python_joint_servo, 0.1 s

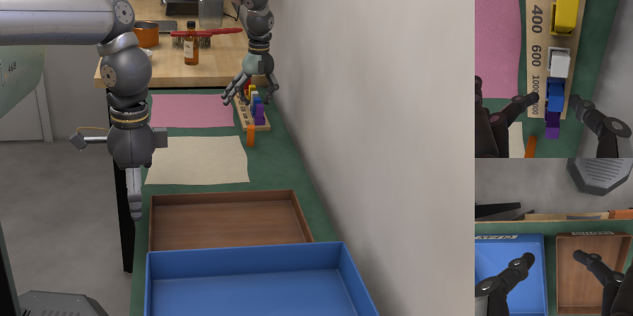R joints 136 55 -129 121 -78 21 45, 451 -309 160, 0 0 -100, -26 97 0, 52, tips 0 -35 145, 23 103 129, 0 34 147, -23 103 129. L joints 110 38 -129 69 -70 23 -48, 632 385 66, 1 0 -100, 98 21 1, 40, tips 0 30 145, 23 -94 136, 0 -28 147, -23 -94 137. Torso joints 712. Base. Camera 667 -1041 664, -5 87 -49, 100 8 3
right.servo_j([2.366, 0.953, -2.250, 2.105, -1.356, 0.366, 0.781])
right.gripper.move(0.052)
right.move_thumb(0.000, -0.035, 0.145)
right.move_index(0.023, 0.103, 0.129)
right.move_middle(0.000, 0.034, 0.147)
right.move_ring(-0.023, 0.103, 0.129)
left.servo_j([1.919, 0.668, -2.256, 1.211, -1.215, 0.407, -0.832])
left.gripper.move(0.040)
left.move_thumb(0.000, 0.030, 0.145)
left.move_index(0.023, -0.094, 0.136)
left.move_middle(0.000, -0.028, 0.147)
left.move_ring(-0.023, -0.094, 0.137)
torso.move(0.712)
base.move(0.000, 0.000, 0.000)

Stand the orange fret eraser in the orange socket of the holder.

left.servo_j([1.959, 0.662, -2.250, 1.216, -1.255, 0.425, -0.841])
left.gripper.move(0.042)
left.move_thumb(0.000, 0.031, 0.145)
left.move_index(0.023, -0.102, 0.130)
left.move_middle(0.000, -0.029, 0.147)
left.move_ring(-0.023, -0.102, 0.130)
